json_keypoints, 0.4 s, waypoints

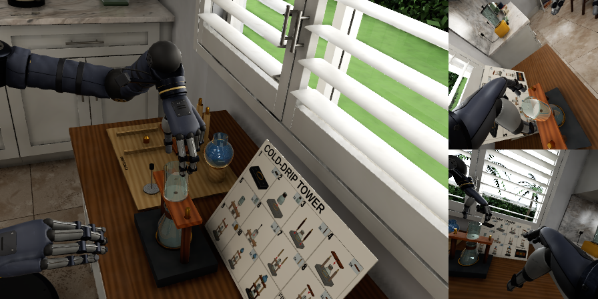R 579 -166 1040, 30 61 -73, 77 30 57, 96, tips 15 -12 123, 21 106 124, 4 106 125, -13 107 122, -28 104 102. L 631 148 1037, 1 2 -100, -76 65 0, 74, tips 15 -2 124, 24 -91 126, 6 -91 125, -10 -41 66, -21 -39 59. Base. Camera 916 -548 1562, -21 81 -55, 94 31 10
{"right": {"points": [542.6, -239.3, 1128.2, 534.2, -183.5, 1007.4, 622.9, -148.2, 1073.2], "thumb": [15.0, -12.0, 123.1], "index": [21.1, 105.7, 124.2], "middle": [4.0, 106.3, 125.3], "ring": [-12.5, 106.7, 121.6], "little": [-28.1, 104.4, 102.2]}, "left": {"points": [629.1, 145.2, 1157.3, 594.8, 177.8, 1037.5, 666.3, 117.4, 1037.2], "thumb": [15.0, -2.2, 124.5], "index": [24.1, -90.7, 125.5], "middle": [5.8, -90.9, 125.4], "ring": [-9.7, -40.6, 65.5], "little": [-21.3, -39.4, 59.4]}, "base": [0.0, 0.0, 0.000]}

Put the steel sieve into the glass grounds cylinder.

{"right": {"points": [542.5, -239.1, 1128.3, 534.0, -183.4, 1007.5, 622.8, -148.1, 1073.3]}, "left": {"points": [624.5, 149.5, 1165.3, 595.9, 177.5, 1044.9, 658.8, 124.0, 1045.8], "thumb": [15.0, -10.2, 124.5], "index": [24.1, -82.7, 125.5], "middle": [6.8, -82.9, 125.4], "ring": [-9.7, -40.6, 65.2], "little": [-21.2, -39.5, 59.4]}, "base": [-0.1, 0.0, 0.000]}
